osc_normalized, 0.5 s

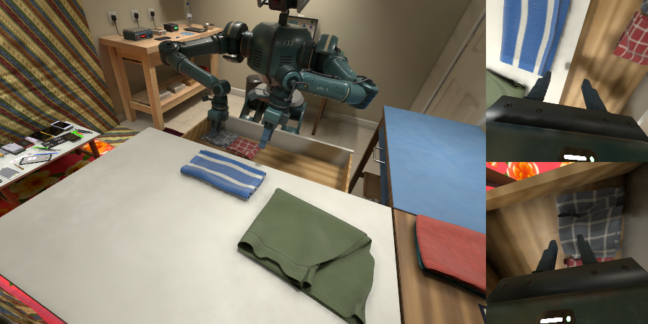R 365 -152 712, 6 -10 -99, -100 1 -6, 38. L 544 132 859, 13 -14 -98, -99 -3 -13, 59. Base. Camera 1177 286 1275, -74 -26 -62, -39 92 7

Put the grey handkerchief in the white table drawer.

[0.008, -0.014, -0.019, 0.001, -0.014, -0.051, 0.30, 0.000, 0.000, 0.000, 0.000, 0.000, 0.000, -0.08, 0.000, 0.000, 0.000]
